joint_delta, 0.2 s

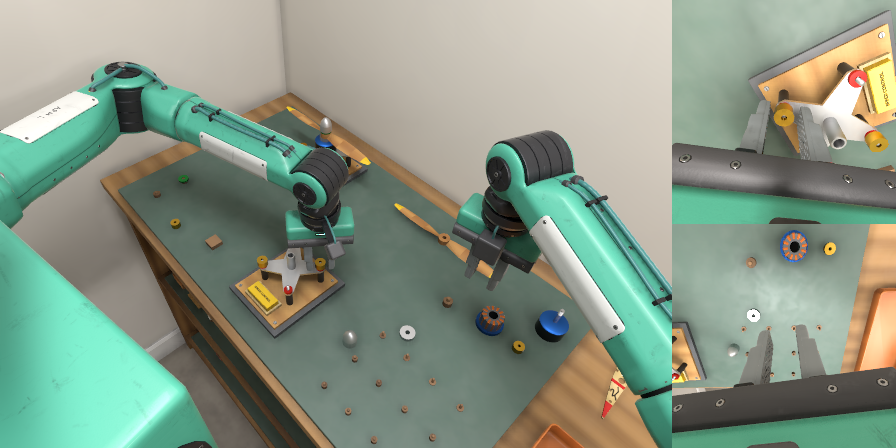R joints 83 48 -74 107 89 -102 59, 563 -238 216, -1 0 -100, -2 -100 0, 25. L joints 81 23 -92 106 81 -87 126, 511 27 87, 0 0 -100, -69 72 0, 29. Torso joints 679. Base. Camera 109 -305 769, 54 40 -74, 61 -79 1

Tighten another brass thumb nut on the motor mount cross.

R500500500500499500500500 L485500518499491485766500 B500500500
